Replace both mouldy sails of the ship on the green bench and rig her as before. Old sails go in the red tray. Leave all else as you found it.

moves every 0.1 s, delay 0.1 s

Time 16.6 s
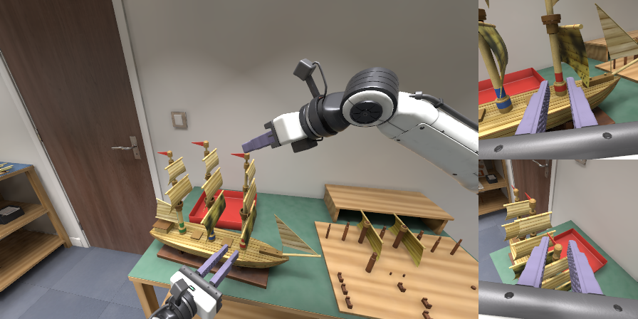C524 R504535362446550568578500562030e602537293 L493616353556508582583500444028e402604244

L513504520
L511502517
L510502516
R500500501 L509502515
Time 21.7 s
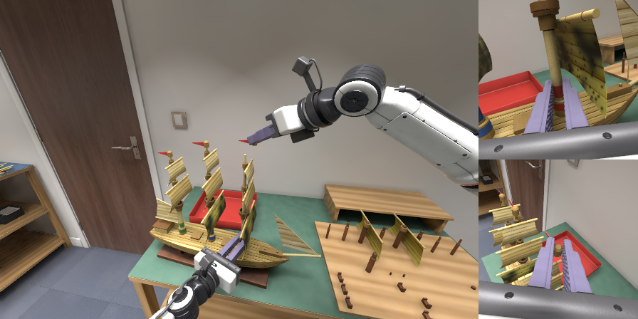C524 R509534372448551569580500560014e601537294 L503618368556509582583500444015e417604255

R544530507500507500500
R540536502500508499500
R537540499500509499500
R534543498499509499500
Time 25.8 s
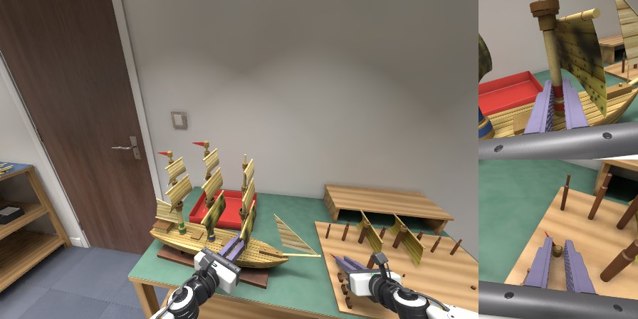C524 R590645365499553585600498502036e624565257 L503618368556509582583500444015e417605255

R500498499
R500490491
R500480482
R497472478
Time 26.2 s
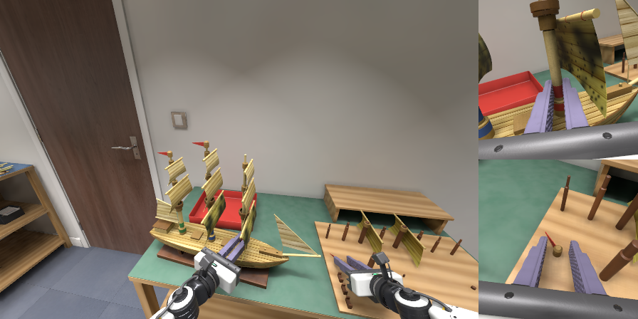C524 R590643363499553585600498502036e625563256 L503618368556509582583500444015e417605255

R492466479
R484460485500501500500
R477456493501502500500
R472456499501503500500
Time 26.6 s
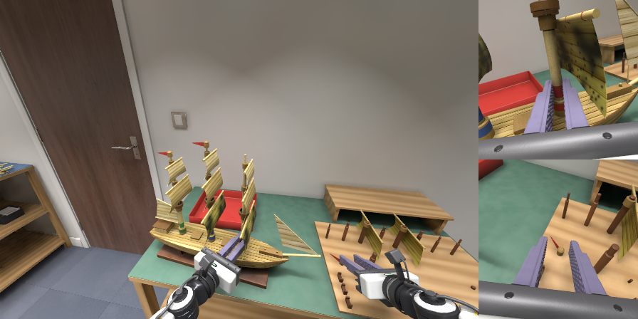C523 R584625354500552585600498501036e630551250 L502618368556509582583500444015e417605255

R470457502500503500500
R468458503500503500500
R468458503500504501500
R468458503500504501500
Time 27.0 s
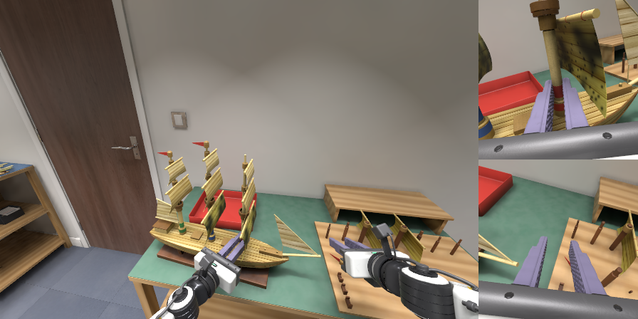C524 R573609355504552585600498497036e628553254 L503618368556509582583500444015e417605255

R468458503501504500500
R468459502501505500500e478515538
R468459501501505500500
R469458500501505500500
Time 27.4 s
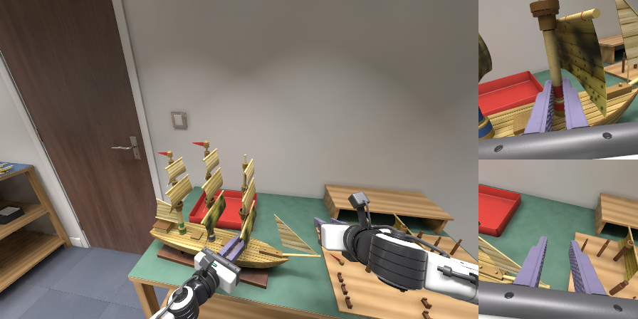C524 R556587356510552585599499489036e618561273 L503618368556509582583500444015e417604255

R469458499500505500500
R469458498500505500500
R469460497501505500500
R472465497501504500500e461482533
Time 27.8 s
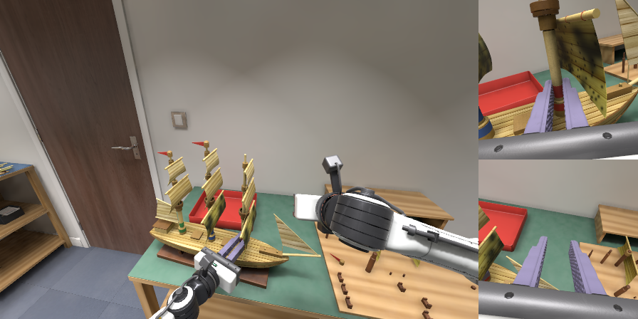C524 R542568355515551584598499482036e599560293 L503618368556509582583500444015e417604255

R476469497500504500500e473460526
R477470497500503500500e481438519
R472467498500503500500e476430514
R467464498500504500500e467433510
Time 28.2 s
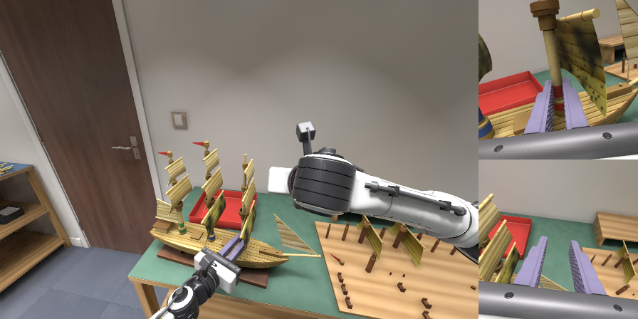C524 R532556354520551584597499478036e590544301 L503618368556509582583500444015e417605255

R461465500500504501500e459443506
R457471503500503501500e455456503
R456484510500502500500e455464499
R458495516501501500500e459471496
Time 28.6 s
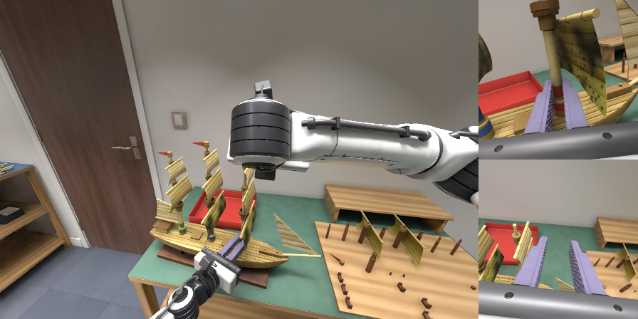C524 R515542355525551582596499471036e573519304 L503618368556509582583500444015e417605255

R467502518e470481496
R479506515e481489497
R491506508500499501500e492496498
R498503503
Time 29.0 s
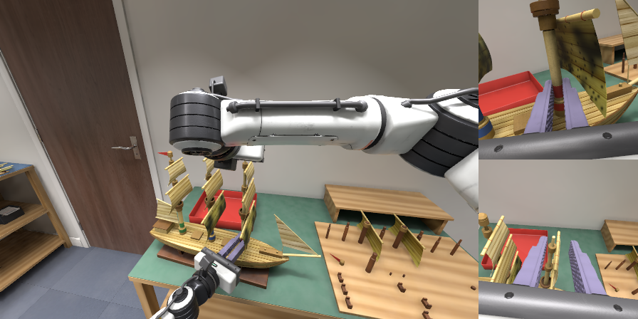C524 R501542362527550582595499469036e558509303 L503618368556509582583500444015e417605255

hold
hold
R501505505500500500500
R503511510
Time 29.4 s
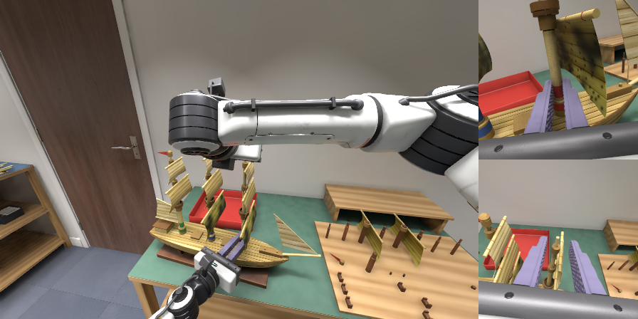C524 R500542362526551582595500470036e558509303 L502618368556509582583500444015e416604255

R504511511
R503509509500500501500
R502507507
R502507506
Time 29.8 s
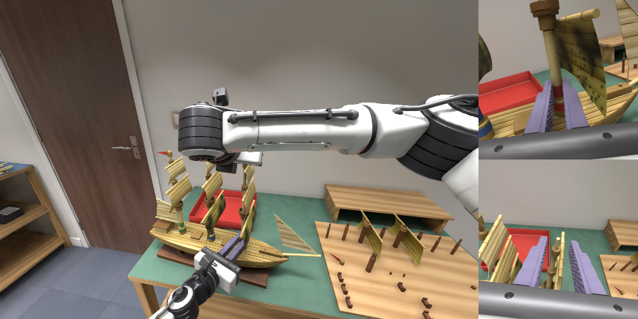C524 R502546367526551582595500470036e559512304 L503618368556509582583500444015e416604255

R502505504
hold
hold
hold
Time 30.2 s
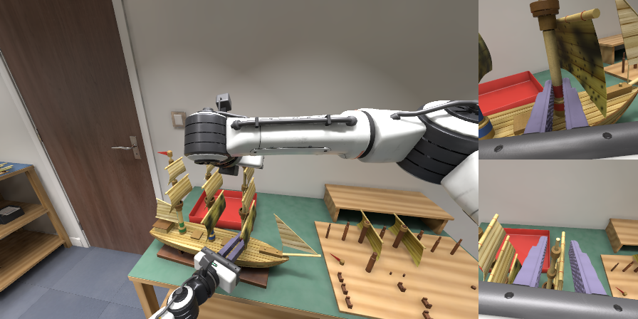C524 R503548368526551582595501470036e560513304 L502618368556509582583500444015e416604255

R500500500500500500464
hold
hold
hold
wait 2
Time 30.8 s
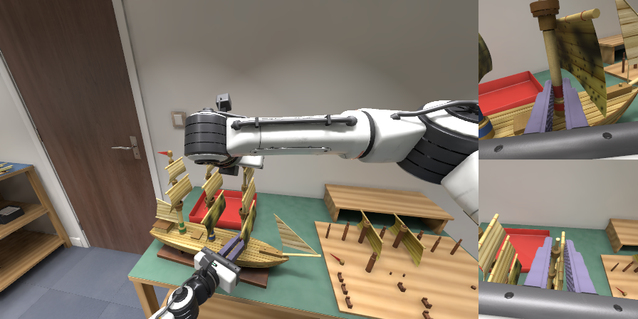C524 R503548368526551582595501470020e560513304 L503618368556509582583500444015e416604255

R500494500
R500483500
R499473500
R499467500
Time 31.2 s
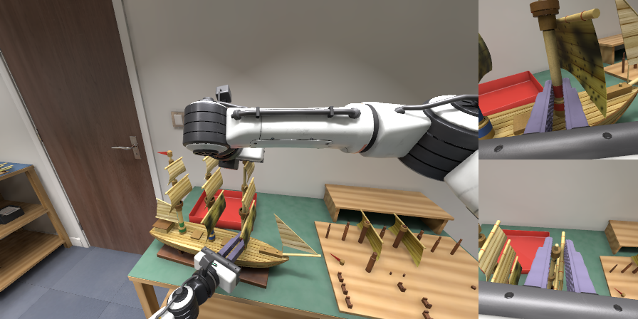C524 R503543368526551582595501470020e560512304 L503618368556509582583500444015e416604255

R504466499
R510468499
R520480500
R532496500
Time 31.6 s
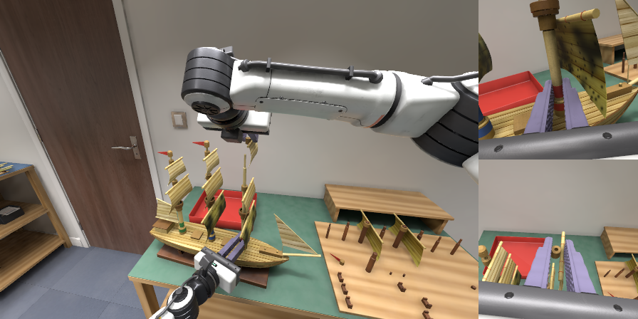C523 R507529368526551582595501470020e563505301 L503618368556508582583500444015e417604255

R541511502500499499500e542506496
R544523505e545512495
R543529509500499499500e543518495
R541532513499499499500e540521494
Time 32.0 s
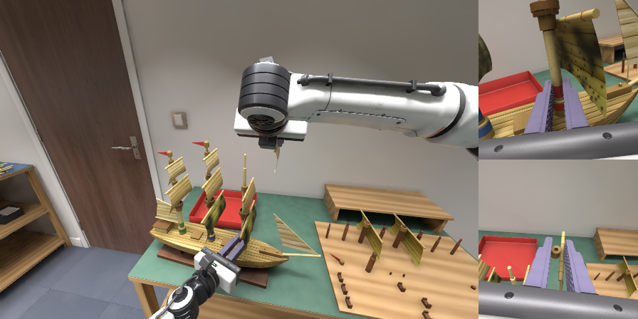C523 R523536369525550583596500471020e577508299 L502618368556509582583500444015e416604255

R539533515499499500500e537521492
R537535515499498500500
R537535515
R537535515500498499500
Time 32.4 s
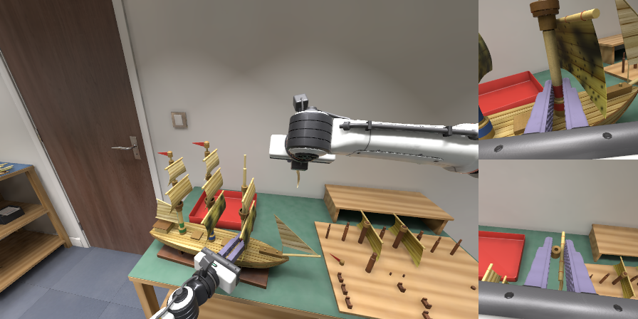C524 R541551376523551583597499474020e594518295 L502618368556509582583500444015e417605255

R536535515500498499500
R536535514
R536536514500499500500
R536537514500498499500
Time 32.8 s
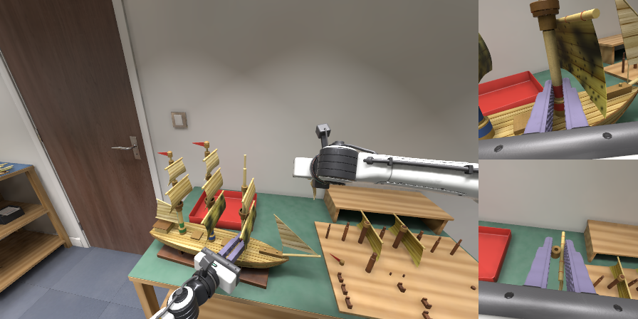C524 R557567382522551583597498476020e606528289 L503618368556509582583500444015e417605255

R535537514500498499500
R534537514500498500500
R533538514e511512489
R534539514500499500500e508509491
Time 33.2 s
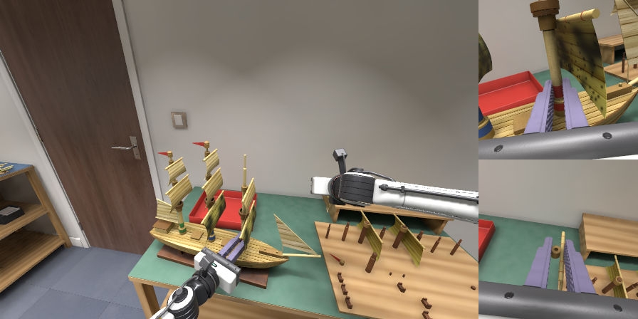C524 R573584388520551584598497479020e614536282 L502618368556509582583500444015e417605255

R532539513500499499500
R530541512500499499500
R524544509500499500500
R516547506
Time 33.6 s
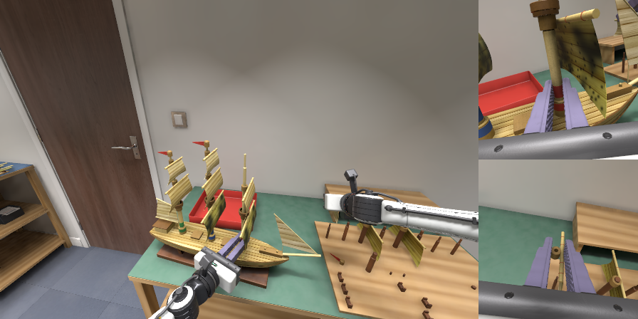C524 R587602394519551584598496480020e616541280 L503618368556509582583500444015e416604255

R508543503
R503534501
R500521500
R500508500
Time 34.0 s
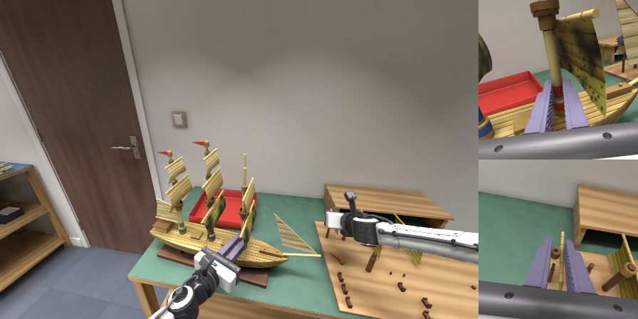C524 R590619395518551584598497481020e614548282 L502618368556509582583500444015e416604255

hold
hold
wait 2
R500501500
R501503499499500500500
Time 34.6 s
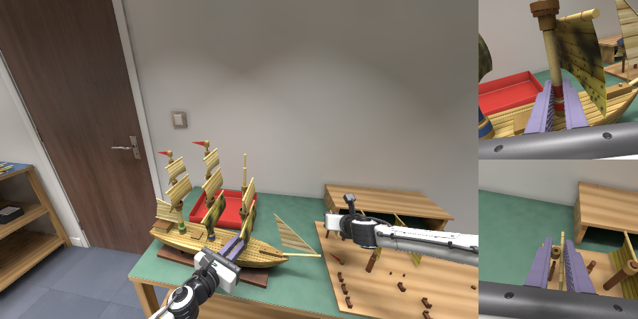C524 R590620395518551584598497481020e613549282 L502618368556509582583500444015e416604255

R501505499499501500500
R501506500499501500500
R500506500499501500500
R501506499498501500500
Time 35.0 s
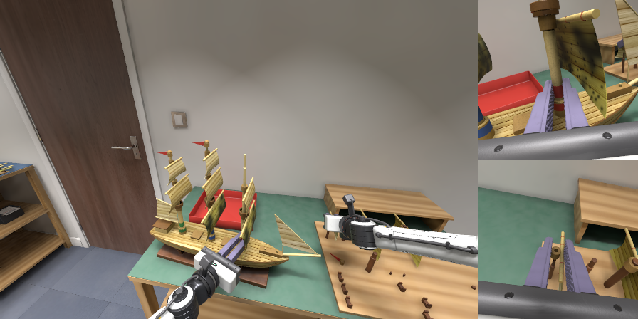C524 R591622395519552583598496480020e613550283 L503618368556509582583500444015e416604255

R501506499
R500504499
R500504499
R500503500
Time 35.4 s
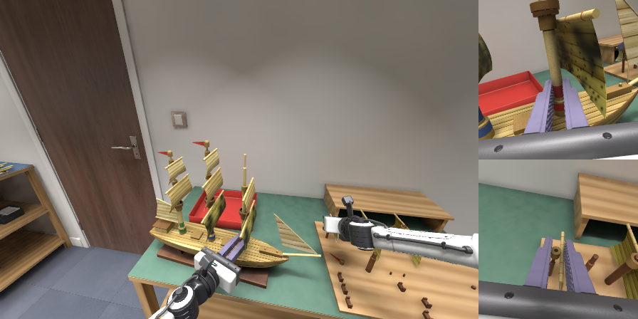C524 R591624394520554582598496479020e612550284 L503618368556509582583500444015e416604255

R500504501
R500506500
R500506500
R500505500
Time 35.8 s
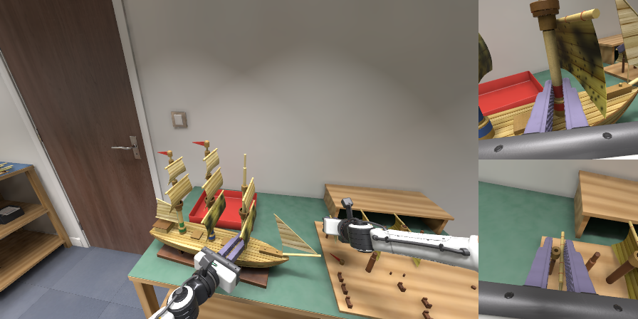C524 R591626394520554582598496479020e611551284 L503618368556509582583500444015e416604255

R500505500
R500505500
R500505500
hold
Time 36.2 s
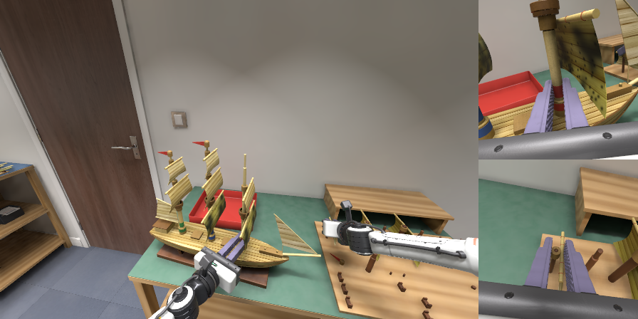C524 R591629394520554582598496479020e611553284 L503618368556509582583500444015e416604255

hold
R500500500500501500519
hold
R500500500500500500500
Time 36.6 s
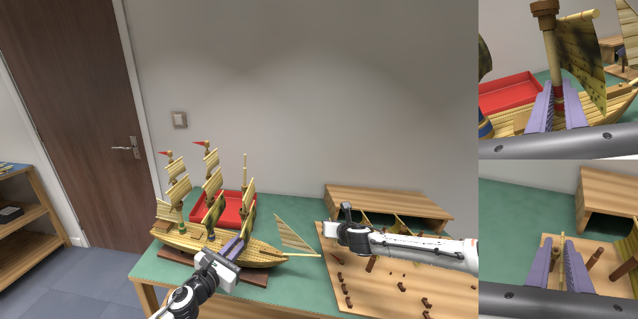C524 R591629394520554582598496478020e610553285 L502618368556509582583500444015e416604255

hold
R500500499
R498493493
R496483485
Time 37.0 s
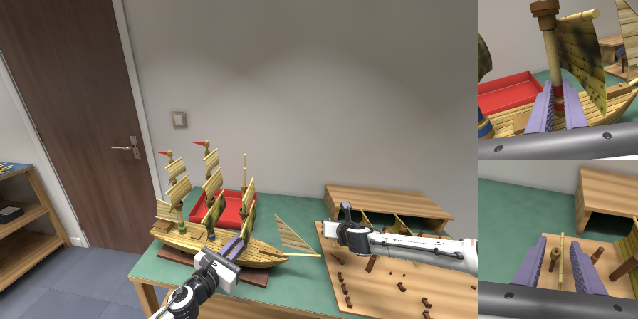C524 R591629394520554582598496478039e610553285 L502618368556509582583500444015e416604255

R493474478
R489469474e515484485
R482465474e512482488
R475463474e508487491
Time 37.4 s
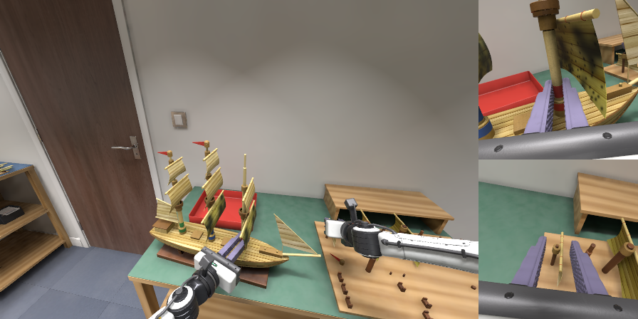C524 R587619385520553582598496479039e616548279 L503618368556509582583500444015e417604255

R470463475500500501500e504491495
R466463477501499501500e501489500
R464463479501499502500
R462465480501498503500
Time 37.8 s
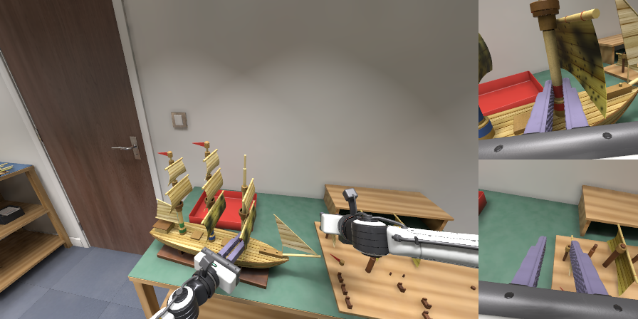C523 R572601373519553583598498479039e618542277 L503618368556508582583500444015e417604255

R461465481501497503500
R460465481501497503500
R459466482501497503500
R458467483502496504500
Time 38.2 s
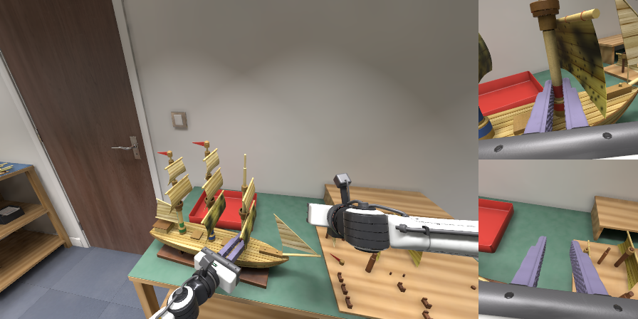C524 R557587366513552584599502483039e616539280 L502618368556509582583500444015e417604255

R458467484502497504500
R458467485501498503500e474482523
R457468486501500501500e466477527
R457470488501502499500e455479530
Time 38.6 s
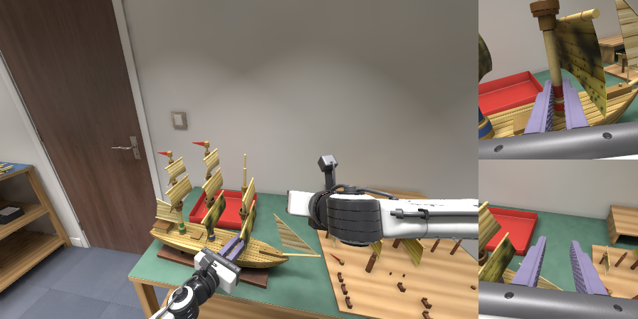C524 R538572358507551586599508488039e608533288 L502618368556509582583500444015e417604255

R455474491500505498500e444480531
R453479495499508497500e432477528
R452488502499509496500e428471519
R453497511499508496500e430471509
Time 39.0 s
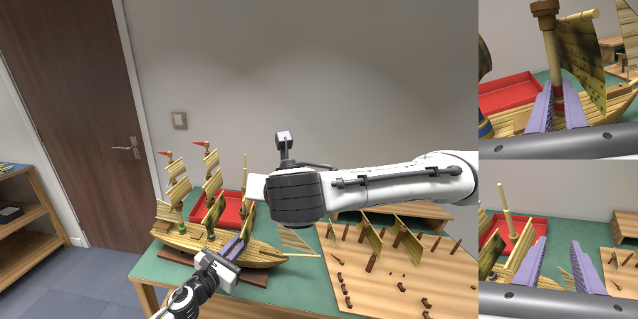C524 R515560355517551584598504478039e575519304 L503618368556509582583500444015e417604255

R462503516500506497500e447487505
R474507517e467500503
R487507513e486504502
Re497503501
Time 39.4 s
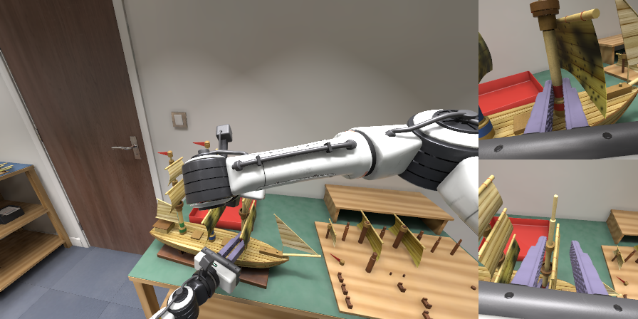C524 R501561362526550582595500470039e558516305 L503618368556508582583500444015e417604255

R499500501500499500500
hold
hold
hold
R502506505
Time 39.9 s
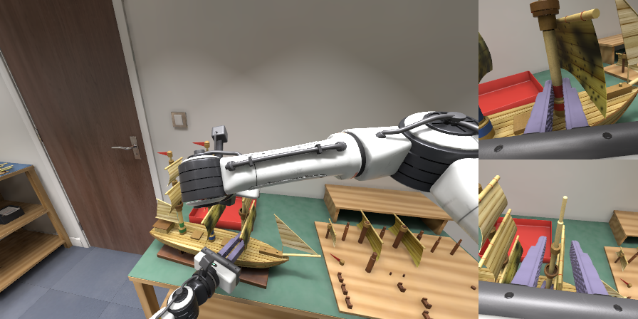C524 R500561362525550583596500471039e558516306 L503618368556509582583500444015e417604255

R504511510
R504511511
R502509509
R502508507
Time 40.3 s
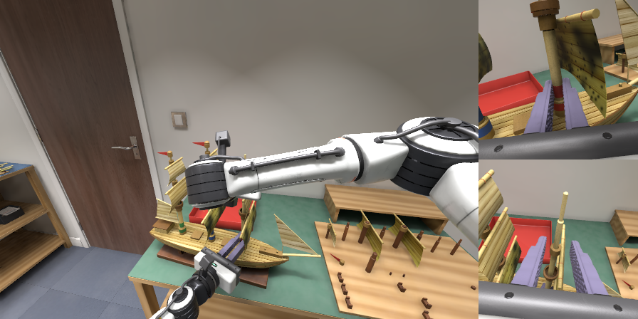C524 R502565366525551583596500471039e559519306 L503618368556509582583500444015e417604255

R502507506
R501504504
hold
hold
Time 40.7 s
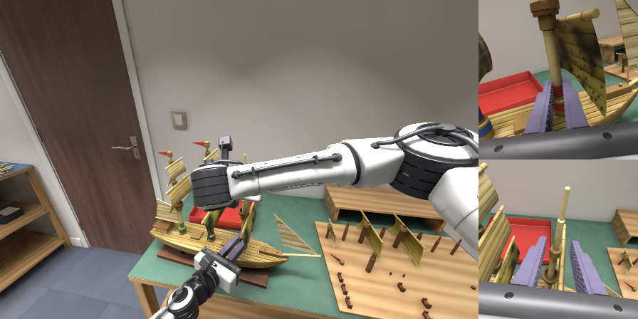C524 R502567368525550583596500471039e559520307 L502618368556509582583500444015e417604255

hold
R500500500
R500500500500500500461
hold
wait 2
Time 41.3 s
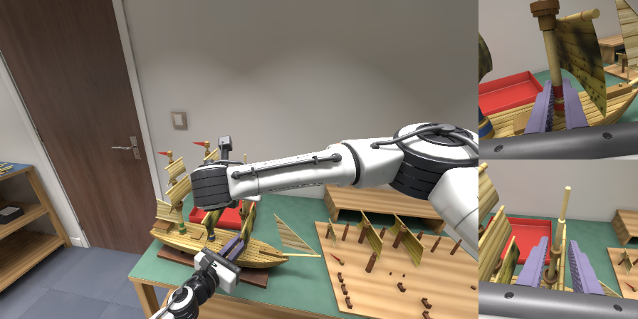C524 R502568368525550583596500471023e559520307 L503618368556509582583500444015e417604255

hold
hold
R500494500
R500482500
R500471500
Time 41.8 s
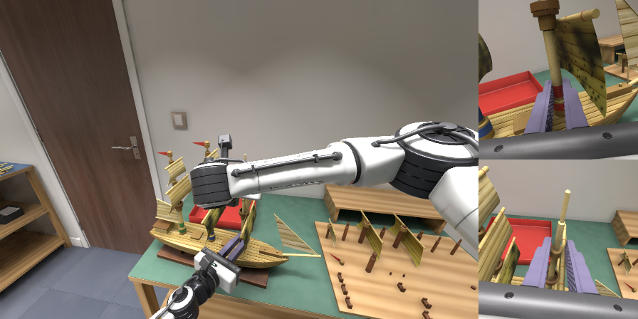C524 R502564368525550583596500471023e560519306 L503618368556509582583500444015e417604255

R501464500
R501461500
R500461500
R500461500
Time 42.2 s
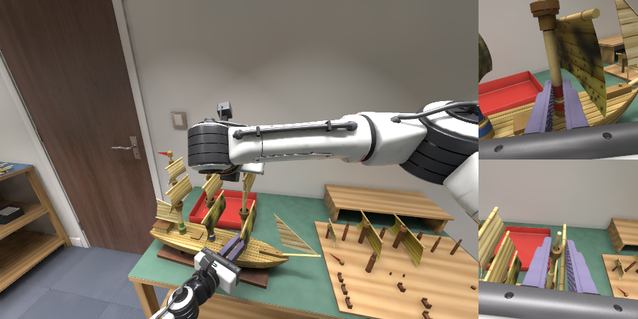C524 R503549368525551583596500471023e560513304 L503618368556509582583500444015e417604255

R500461500
R504463500
R510467499
R521478499e520489492
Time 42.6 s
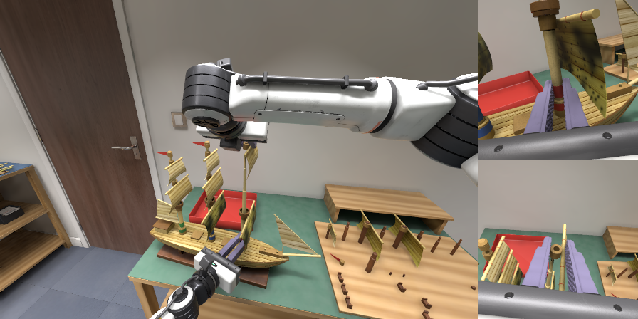C524 R504533368525551583596500471023e561506301 L503618368556508582583500444015e417604255

R535494499
R544508501500499500500
R547517503
R547523506500500499500
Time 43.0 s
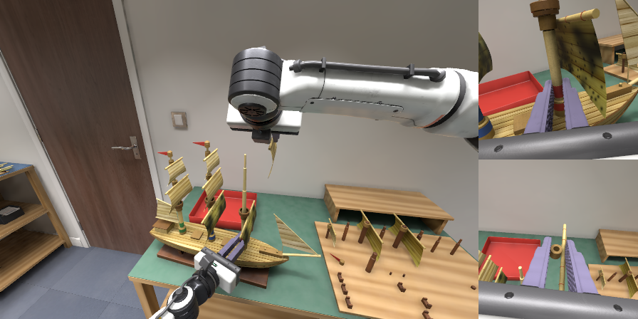C524 R522533368524550583596501472023e580507297 L502618368556509582583500444015e416604255

R545525509500499499500
R543527512
R542528513499499499500e536518486
R541529514e534517484
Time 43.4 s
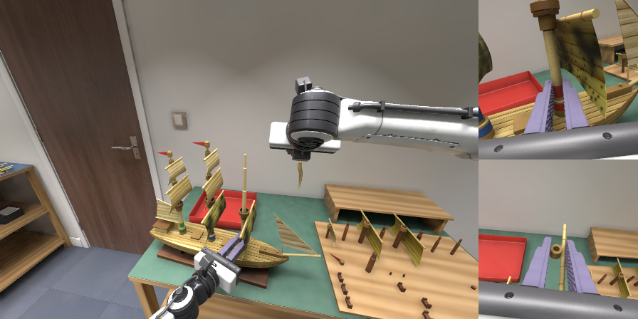C524 R542544373523550583597499474023e597515292 L502618368556509582583500444015e416604255

R541529513500499500500
R541529513500498499500
R541529513
R540530512500499500500
